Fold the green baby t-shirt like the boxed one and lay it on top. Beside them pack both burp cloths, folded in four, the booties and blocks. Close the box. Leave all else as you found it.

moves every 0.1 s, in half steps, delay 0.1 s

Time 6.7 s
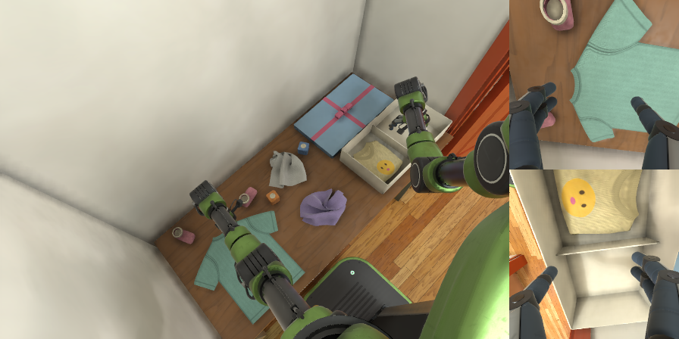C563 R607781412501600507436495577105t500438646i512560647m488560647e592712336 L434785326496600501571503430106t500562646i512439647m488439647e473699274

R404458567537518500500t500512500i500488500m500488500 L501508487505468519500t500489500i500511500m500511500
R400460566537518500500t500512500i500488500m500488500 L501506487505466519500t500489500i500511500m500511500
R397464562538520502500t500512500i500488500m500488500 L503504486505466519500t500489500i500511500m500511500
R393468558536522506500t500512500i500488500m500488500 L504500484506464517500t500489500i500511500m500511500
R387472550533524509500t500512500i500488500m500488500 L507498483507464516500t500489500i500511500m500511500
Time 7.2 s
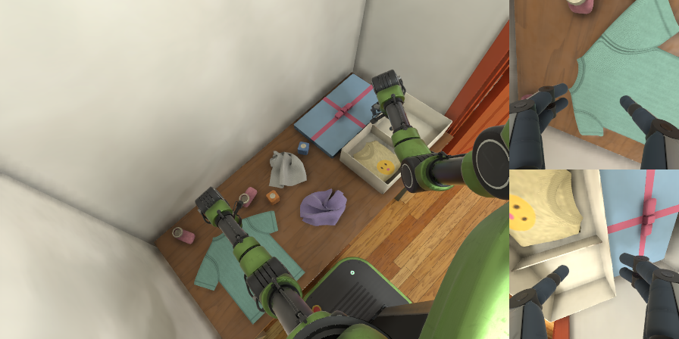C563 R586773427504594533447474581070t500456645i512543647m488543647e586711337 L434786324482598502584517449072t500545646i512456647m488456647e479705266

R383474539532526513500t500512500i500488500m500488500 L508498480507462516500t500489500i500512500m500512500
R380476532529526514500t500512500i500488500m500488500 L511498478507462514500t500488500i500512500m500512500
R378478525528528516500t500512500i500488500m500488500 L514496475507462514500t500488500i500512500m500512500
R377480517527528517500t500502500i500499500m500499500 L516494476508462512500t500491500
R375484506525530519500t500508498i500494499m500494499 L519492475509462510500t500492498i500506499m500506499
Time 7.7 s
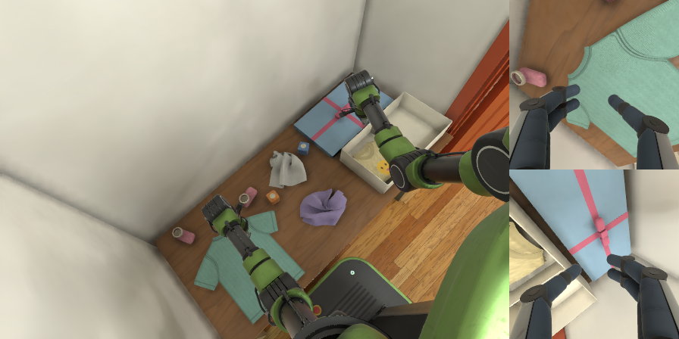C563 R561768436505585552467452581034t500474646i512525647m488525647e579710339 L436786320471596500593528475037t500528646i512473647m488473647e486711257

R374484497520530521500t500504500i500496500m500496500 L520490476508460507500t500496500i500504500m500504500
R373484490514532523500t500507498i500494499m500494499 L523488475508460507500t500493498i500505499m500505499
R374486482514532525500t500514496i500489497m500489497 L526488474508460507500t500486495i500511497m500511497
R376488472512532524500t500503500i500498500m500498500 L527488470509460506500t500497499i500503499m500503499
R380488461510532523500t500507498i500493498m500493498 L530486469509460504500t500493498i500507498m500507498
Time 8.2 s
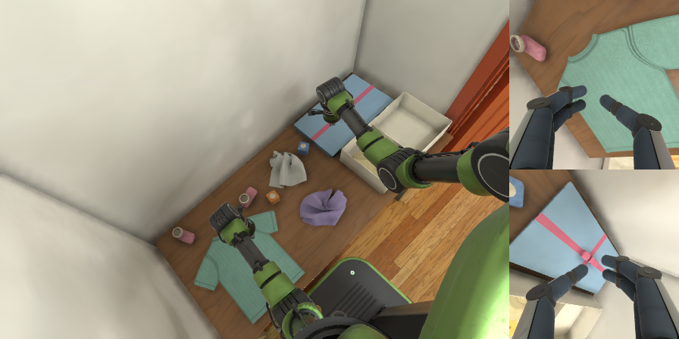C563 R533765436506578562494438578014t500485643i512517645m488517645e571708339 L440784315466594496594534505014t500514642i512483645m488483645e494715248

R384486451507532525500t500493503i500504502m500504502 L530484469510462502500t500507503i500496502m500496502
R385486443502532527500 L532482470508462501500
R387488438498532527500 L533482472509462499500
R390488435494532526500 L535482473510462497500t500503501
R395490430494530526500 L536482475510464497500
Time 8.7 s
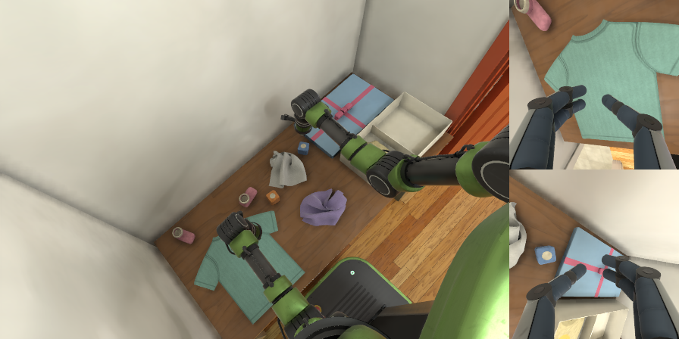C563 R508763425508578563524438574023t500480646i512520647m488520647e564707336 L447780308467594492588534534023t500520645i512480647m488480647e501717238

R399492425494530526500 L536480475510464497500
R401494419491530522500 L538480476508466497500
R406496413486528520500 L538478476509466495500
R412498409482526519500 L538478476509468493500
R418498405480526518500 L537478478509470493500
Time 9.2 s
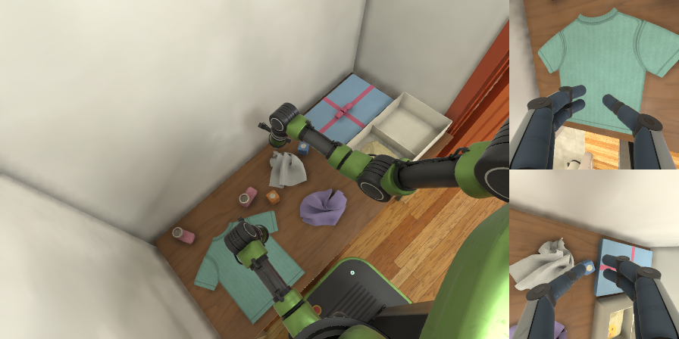C563 R486762408508583555550449570024t500479646i512520647m488520647e556706333 L454776303472595490577529558024t500521645i512480647m488480647e507718230

R420498403480526518500 L539478479508470490500
R422498400480526518500 L539478479508470490500
R424498399480526518500 L540476480508470490500
R427498397480526518500 L540476481509470493500
R430498395477524514500 L539474483508472490500
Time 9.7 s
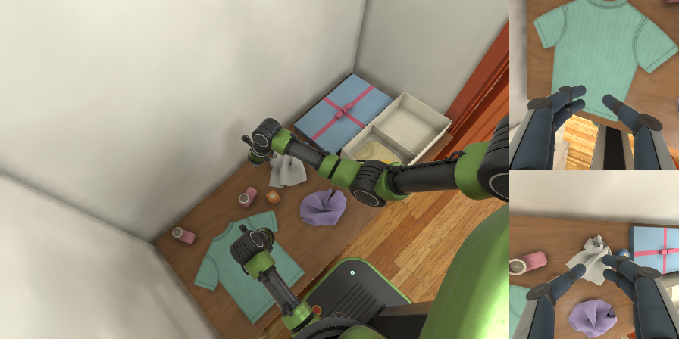C563 R469762387507591541569466564024t500479646i512520647m488520647e550704329 L463772299480598491563520575024t500521645i512480647m488480647e513717222

R433496393474522511500 L539474483509474488500
R436494390472520510500 L538472485509474488500
R441494390472520510500 L538474485509476488500
R446494388473520509500 L538472487509476488500
R451492386473520509500 L538472487509476488500
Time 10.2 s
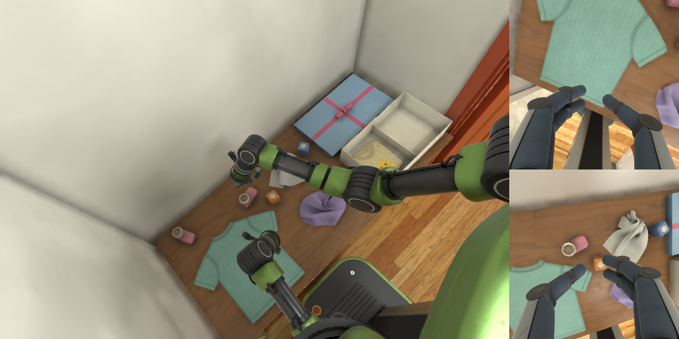C563 R454761364504597522581484556024t500479646i512520647m488520647e545703325 L471766296490599494548510587024t500521645i512480647m488480647e518716215

R457490388473518509500 L536472486509476488500
R462492395474516507500 L535474488507478488500
R472492409478514506500 L529476492506482490500
R479494429483512504500 L524480494505486493500
R486496454490508504500 L517488496
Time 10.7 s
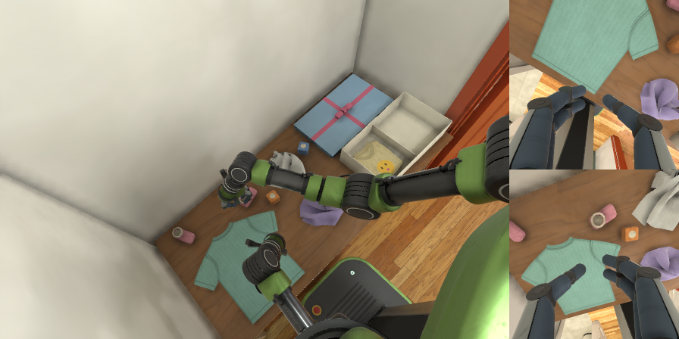C563 R445760341501600504588497547024t500479646i512520647m488520647e542702320 L478761294499600499534501594024t500521645i512480647m488480647e523714209

R494498476 L510494497503496499500
R500498489497500501500 L504498500501498498500
hold
hold
hold
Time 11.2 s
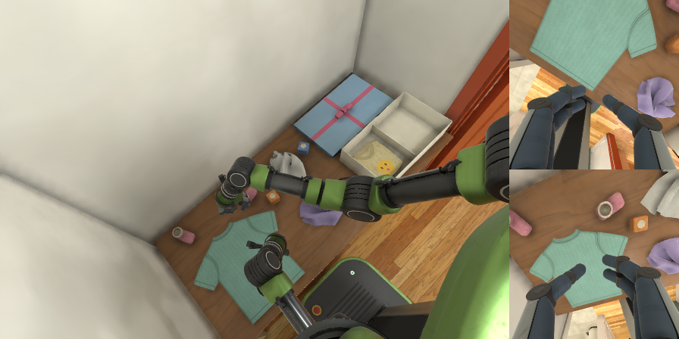C563 R443760336500600500589500545024t500479646i512520647m488520647e542702318 L479760293500600500531500595024t500521645i512480647m488480647e524713207

hold
hold
R504498500 L504498500
hold
R504498500
L503498499
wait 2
B500501502
B501506512
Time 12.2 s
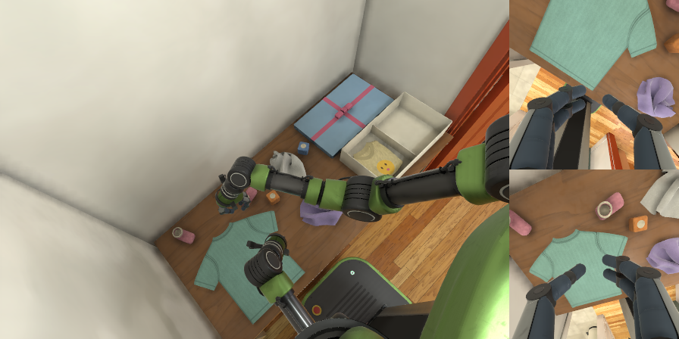C563 R444760336500600500589500545024t500479646i512520647m488520647e542703318 L479759293500600500531500595024t500521645i512480647m488480647e524713207

R503498499 B502515528
L500500496 B502523545
B502529557
B502531561
B502530557
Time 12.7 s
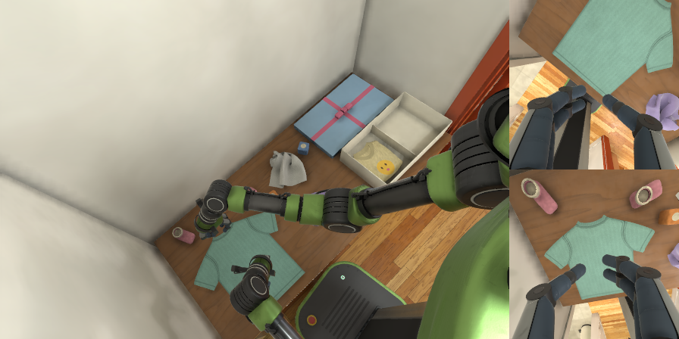C563 R424760312500600500582500558024t500479646i512520647m488520647e527703310 L466760275500600500517500599024t500521645i512480647m488480647e523713197

B502524545
B502514529
hold
hold
hold
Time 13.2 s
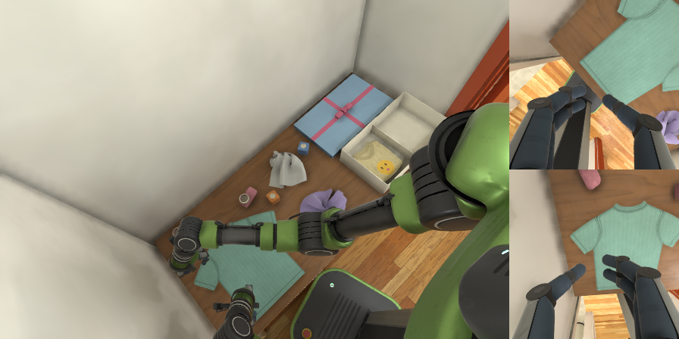C563 R411760289500600501574499567024t500479646i512520647m488520647e511703298 L457760257501600501505499600024t500521645i512480647m488480647e522713185

hold
hold
hold
hold
hold
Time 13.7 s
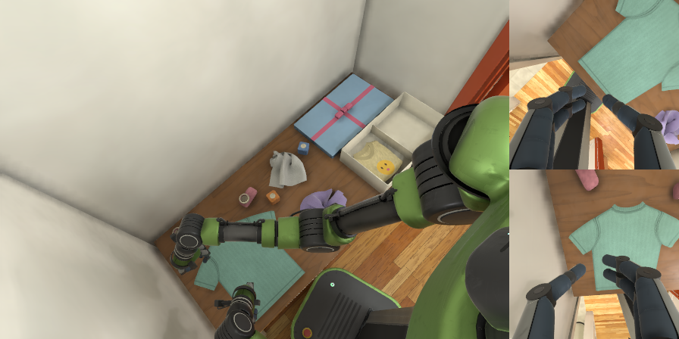C563 R411760290500600500574500567024t500479646i512520647m488520647e511703298 L457760258500600500506500600024t500521645i512480647m488480647e523713186

hold
hold
R502502501 L503504502
R501514498e497514500 L501514498e499516502
R501528498e498530499 L501528498e499532502
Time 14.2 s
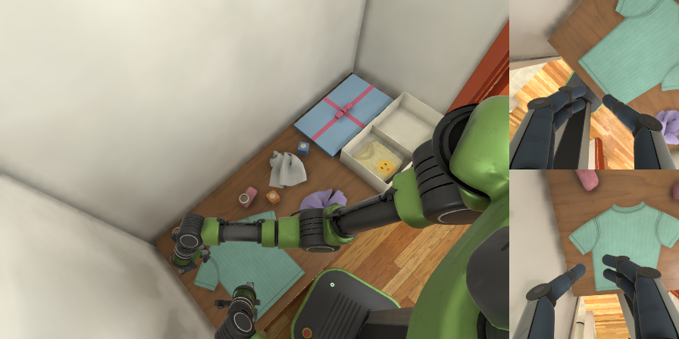C563 R411760291500600500575500567024t500479646i512520647m488520647e511703298 L457760258500600500506500600024t500521645i512480647m488480647e522713186

R503544500e500546500 L501544498e499546502
R503556500e500550500 L503556500e500550500
R503560500e499550502 L502562501e500552500
R503558500e497550500 L503558500e500552500
R503552500e499550502 L503552500e499552502
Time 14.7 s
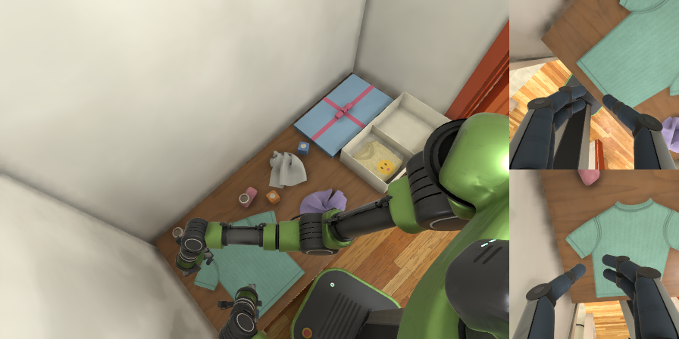C563 R411771290500600500574500567024t500479646i512520647m488520647e511711298 L457771258500600500506500600024t500521645i512480647m488480647e523722186

R502550501e499550502 L503550500e499552502
R502550501e499550502 L503550500e499552502
R502550501e499552502 L502550501e499552502
R503550500e500552500 L502550501e499552502
R503548500e500552500 L502548501e499552502
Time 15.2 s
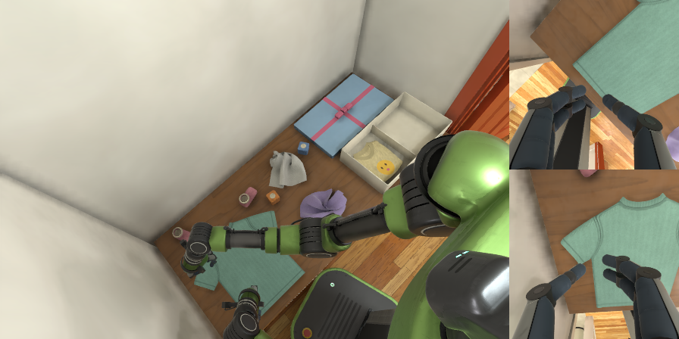C563 R411782290500600500575500567024t500479646i512520647m488520647e511722298 L457782258500600500506500600024t500521645i512480647m488480647e523733186

R503548500e500552500 L503548500e499552502
R503548500e499552502 L503550500e499552502
R503550500e499552502 L503550500e499552502
R503546500e499552502 L503546500e499552502
R502536501e499550502 L502536501e498552503
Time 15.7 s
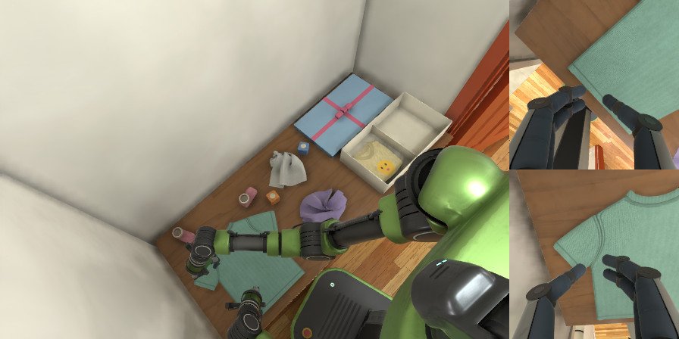C563 R411793290500600500574500567024t500479646i512520647m488520647e511733298 L457793258500600500506500600024t500521645i512480647m488480647e523744186

R502522501e499536502 L502522501e498536503
hold
hold
hold
R484508485501500498500 L493510490497500500500
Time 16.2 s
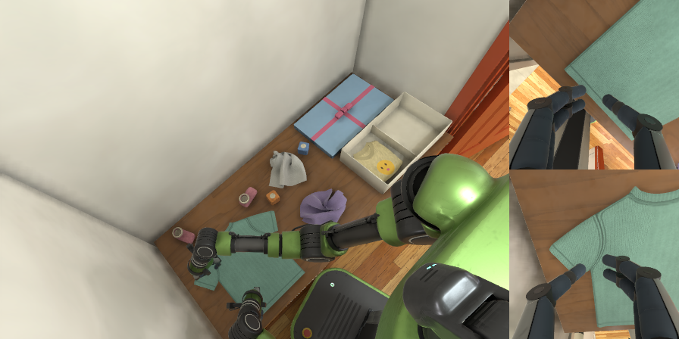C563 R411797290500600500575500567024t500479646i512520647m488520647e511740298 L457797258500600500506500600024t500521645i512480647m488480647e522751186

R466518472502500497500 L481520478
R453530462504500495500 L473532472494500501500
R453540462 L472542474494500501500
R462550467504500498500 L477552478494500501500
R472552474 L482554481496500502500
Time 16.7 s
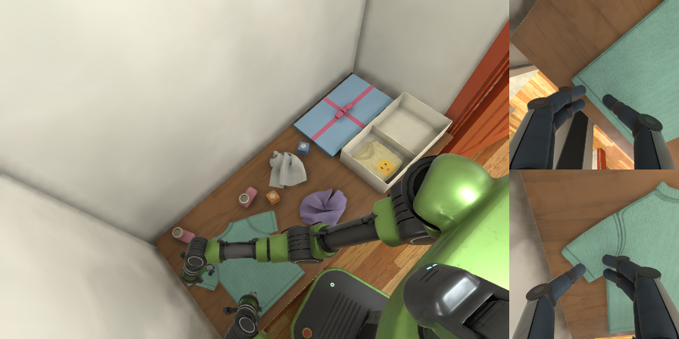C563 R403803284503600502574496567024t500479646i512520647m488520647e502734296 L452803254500600497506503600024t500521645i512480647m488480647e523751188

R485538484 L491540488
R493518492500500500500
hold
R503500500
hold
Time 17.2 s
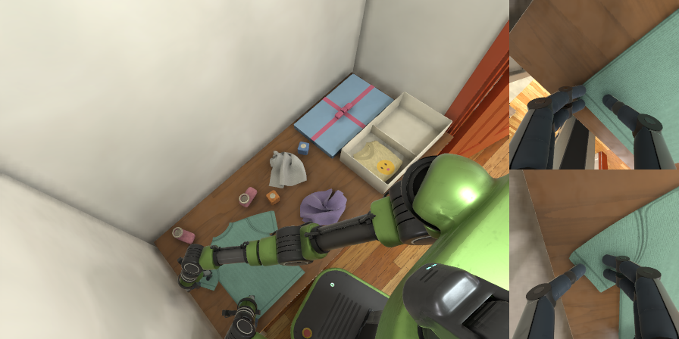C563 R400809282504600503574495567024t500479646i512520647m488520647e494726294 L450809252500600496506504600024t500521645i512480647m488480647e522751190

hold
R502500501 L503500500
R503502502 L503502500
R503504502 L503504500
R503504500 L502504501
R503504500 L502504501
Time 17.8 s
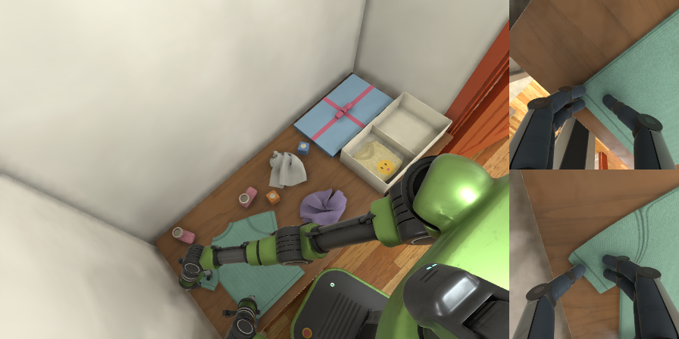C563 R401810282504600503574495567024t500479646i512520647m488520647e494726294 L450810252500600496506504600024t500521645i512480647m488480647e523751189

R503504500 L502504501
L503506500
R504504501 L503506500
Rt500499500 L503506500
L501508498
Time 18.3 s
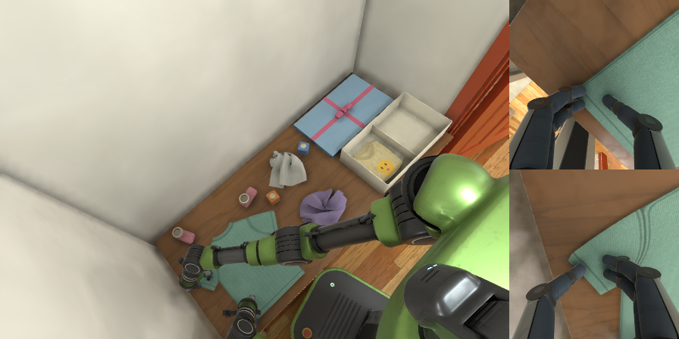C563 R400810282503600503574496567023t500480645i512520647m488520647e493726294 L450811252499600496506504600023t500520645i512480647m488480647e522751190

L501506498498500499500
hold
Lt500502501
Rt500499501
Rt500498501
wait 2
Rt500503500i500496500m500496500 Lt500498501i500505500m500505500
R503504502500500500500t500505500i500495500m500495500 L503506500502500501500t500496501
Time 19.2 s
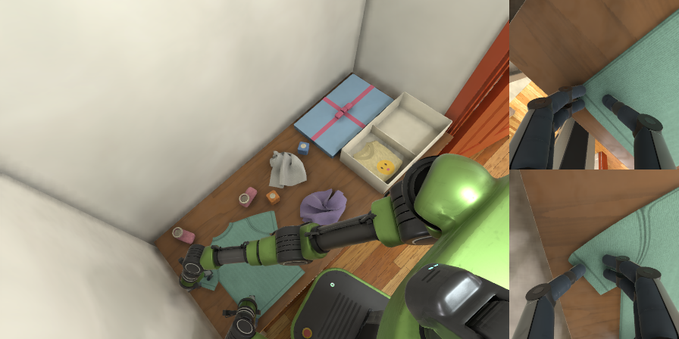C563 R400810282503600503574496567024t500479645i512520647m488520647e493726294 L450811252500600496506504600023t500520645i512480647m488480647e522752190

R506504505499500502500i500495500m500495500 L503506502504500501500t500496500i500506500m500505500
R508504506t500504500i500495500m500495500 L503506502t500495500i500506500m500505500
R511506506t500504501i500495500m500495500 L502504504t500495500i500506500m500505500
R509506504t500504501i500494500m500494500 L502504504i500506500m500505500
R509506504t500504500i500494500m500494500 L504504505t500495500i500506500m500505500
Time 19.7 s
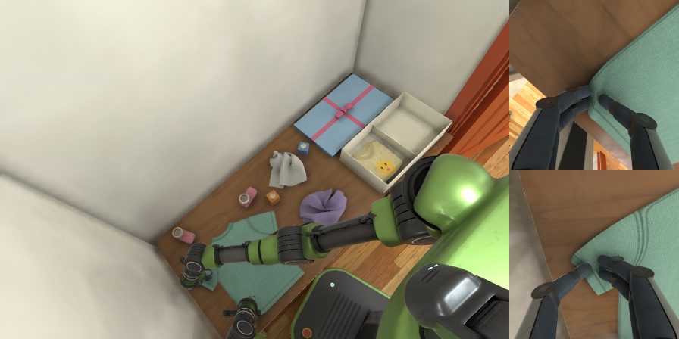C563 R401811282502600502574497567009t500486645i512513647m488513647e495727294 L450811253500600499506501600009t500514645i512489647m488488646e523751190

R511506506t500505500i500494500m500494500 L504506505t500495500i500506499m500505500
R511506506t500505500i500494500m500494500 L502506507i500506499m500504500
R509506504t500504500i500494499m500494499 L502504504t500496500i500506499m500504500
Rt500504500i500494499m500494499 Lt500495500i500506500m500505500
Rt500501500i500496499m500496499 Lt500499500i500502499m500501500
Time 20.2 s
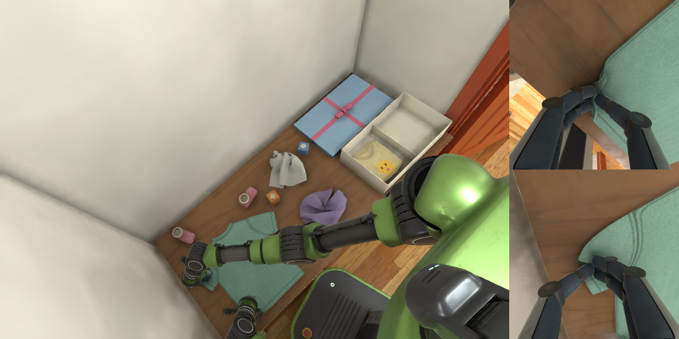C563 R402811283502600502574497567000t500492646i512505647m488506647e496728295 L451811254500600498506502600000t500509646i512494648m488492647e522752190

Rt500509496i500492497m500492497 Lt500490496i500509496m500508497
Rt500518491i500485493m500485493 Lt500482490i500517492m500515493
Rt500523486i500481489m500480489 Lt500476486i500522489m500520490
hold
R506506499t500522487i500482490
Lt500479488
Li500519490m500517492
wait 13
R506496499 L503498500498500499500
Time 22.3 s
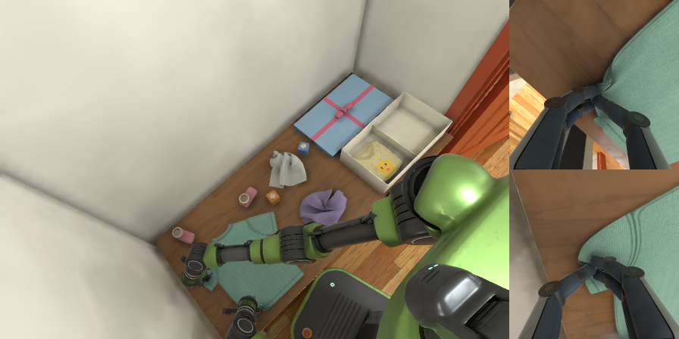C563 R402811283502600502574497567000t500494644i512504646m488504647e496728295 L451811254499600498506502600000t500506644i512496647m488495646e522752190

R509484502 L503492500497500500500
R511468506 L504484501494500501500
R516452509 L504478501493500502500
R521446516495500506500 L508476503490500507500
R527450520490500510500 L509476504489500512500
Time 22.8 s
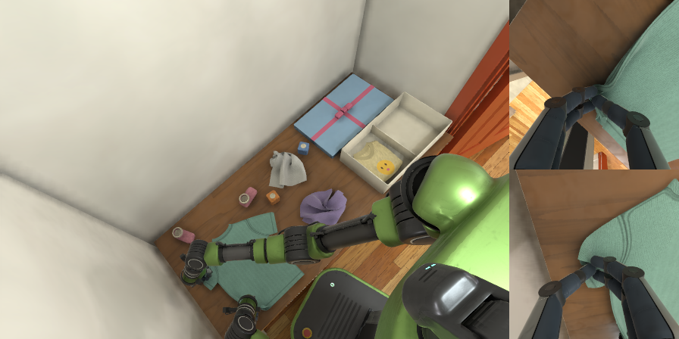C563 R403805284502600502574497567000t500494644i512504646m488504647e500732295 L451808254499600495506505600000t500505644i512496647m488496646e521752189

R529456524489500512500 L510480507488500513500
R529464524489500512500 L510482507490500513500
R526472519491500508500 L510488507493500510500
R521480516492500507500 L509492504494500508500
hold
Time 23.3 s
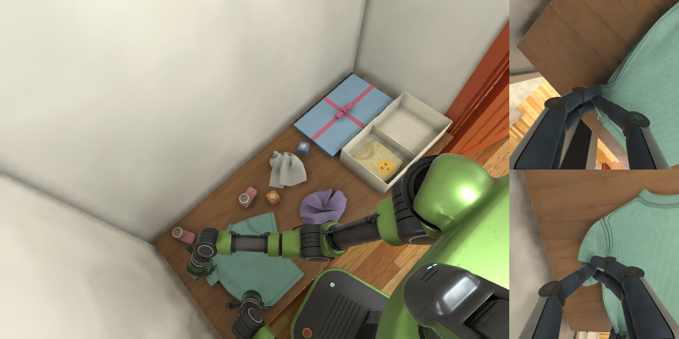C563 R409797289494600495574508566000t500494644i512504646m488504647e511740298 L452805255491599488505513599000t500505644i512496647m488496646e520751186

R506494505499500502500
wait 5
R501500498
hold
hold
hold
R510494507498500503500 L505496504496502502500
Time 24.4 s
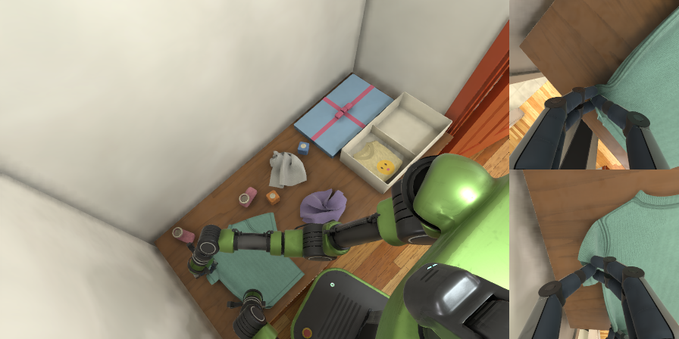C563 R409796289493600494574509566000t500494644i512504646m488504647e513741299 L453804255489599487505514599000t500505644i512496647m488496646e520751185

R519490514495500506500 L508494506494504505500
R531486526490500510500 L513492510490506510500
R540484530486500515500 L517492510486508512500
R545484536485500516500 L520494513484510515500
R548490539484500518500 L522496514482512517500
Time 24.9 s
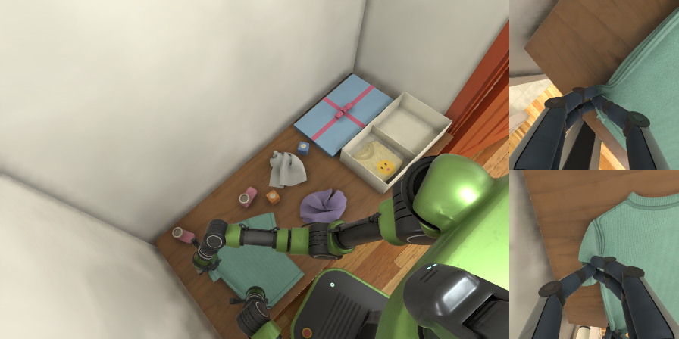C563 R413794293488599489574516566000t500494644i512504646m488504647e519745301 L454803256484597482507519598000t500505644i512496647m488496646e518751184

R548496539485500516500 L522498514482512517500
R548502539485500516500 L520500513482510514500
R547506538485500516500 L519502514482508514500
R546512539485500516500m500482490 L519504514483508512500
R546516539485500516500 L519504514482508514500
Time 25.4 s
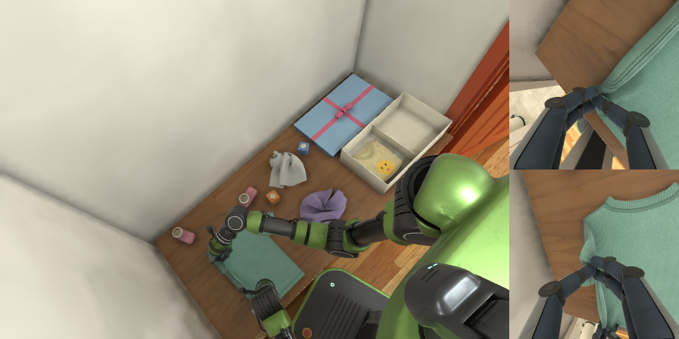C563 R424794301474594477570534563000t500494644i512504646m488504647e535751303 L458803259470591470512535593000t500505644i512497647m488496646e511752183

R544520538484500518500 L520506513482508514500
R544524535485500516500 L520508513482508514500
R542528534485500516500 L520510513482510511500
R539532532486500515500 L519512514482510511500
R537536530486500515500 L519514514483508510500
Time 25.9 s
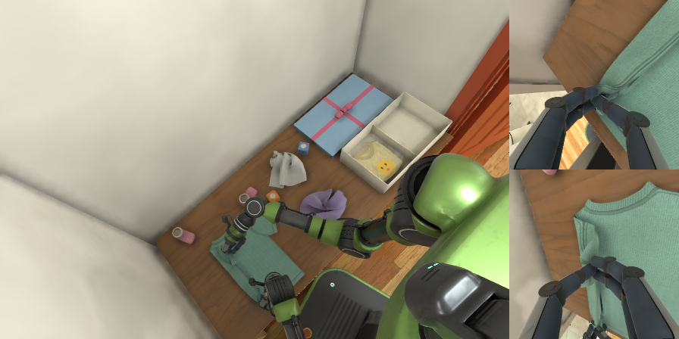C563 R432798309464588468565548558000t500494644i512504646m488504647e543753303 L461804261460583461513547587000t500505644i512497647m488495646e507753185

R532538527489500512500 L518514513486506509500
R528536523492500511500t500521488 L517512510488506509500
R521530516493500510500 L514510508490506507500
R517522510494500508500 L511508506492504504500
R511514506
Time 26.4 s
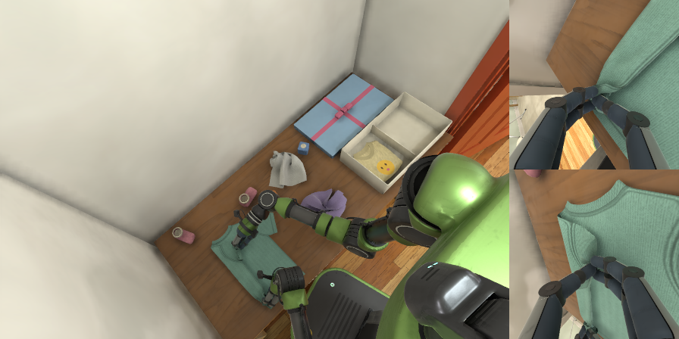C563 R438806314456581461560559554000t500494644i512504646m488504647e547753304 L465807264453576455514557581000t500505644i512497647m488495646e503754190

hold
L501500498499500502500
hold
hold
R500498500
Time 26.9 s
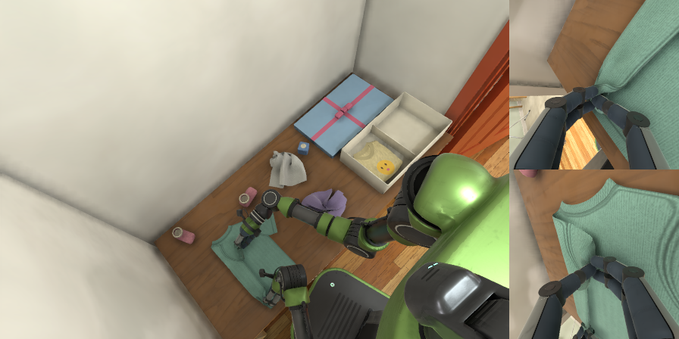C563 R439808315455579459559561553000t500494644i512504646m488504647e547754304 L465808264451574453514559579000t500505644i512497647m488495646e503754191

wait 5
Rt500518490i500485492m500485492 Lt500483491i500515492m500514493
Rt500505496i500497497m500497497 Lt500495497i500502497m500502497
Rt500490500i500511499m500511499 Lt500510501i500489500m500489500
Rt500485502i500513500m500512500 Lt500516501i500488499m500487500
Rt500483503i500517501m500517501 Lt500517502i500484500m500485501
Rt500491501i500510501m500510501 Lt500509502i500490501m500492501
